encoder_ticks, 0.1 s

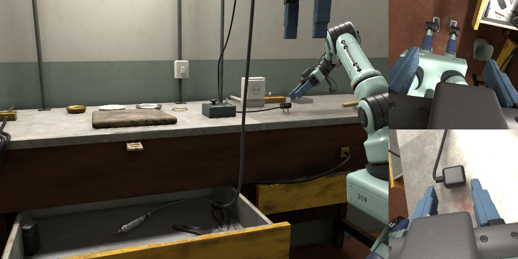R joints 111 27 -10 74 -119 -104 65, -85 -647 402, 78 4 -62, -15 -96 -25, 50. L joints -64 32 -23 43 -9 114 39, 291 -59 624, 0 0 -100, 0 -100 0, 94. Torso joints 286. Camera 747 617 599, -29 -93 -23, -95 30 0
3307,2352,1931,2886,696,867,2792,50,1325,2417,1787,2542,1947,3341,2487,94,286

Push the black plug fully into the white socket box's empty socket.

3270,2341,1935,2939,693,922,2776,50,1325,2416,1787,2544,1947,3341,2487,94,286
